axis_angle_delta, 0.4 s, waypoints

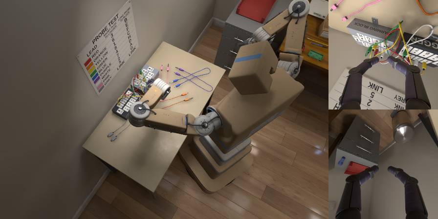R 383 -375 156, 53 -27 -80, 45 89 0, 21, tips 0 -19 146, 0 18 146. L 485 317 140, 72 4 -69, -42 82 -39, 19, tips 0 18 146, 0 -18 146. Base. Camera -217 632 1389, 37 -23 -90, -56 -83 -2

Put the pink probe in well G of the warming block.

right position: 0.0 0.0 0.0; rotation: -0.96 -0.16 0.23 0.1; gripper: 2.0; thumb: 0.0 -0.1 0.0; index: 0.0 0.0 0.0
left position: -0.1 0.0 0.0; rotation: -0.79 0.11 0.61 0.1; gripper: 1.9; thumb: 0.0 0.0 0.0; index: 0.0 0.0 0.0
base: -2.4 -3.5 -5.9
